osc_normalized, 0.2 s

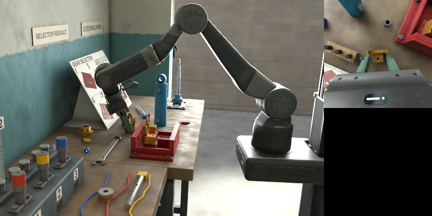R 611 -21 26, -35 -14 -93, -38 93 0, 46. Base. Camera 415 1327 477, 5 -96 -27, -100 -6 3

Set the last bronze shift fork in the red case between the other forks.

[-0.001, -0.004, -0.001, 0.000, 0.003, 0.000, 0.90, 0.000, 0.000, 0.000]
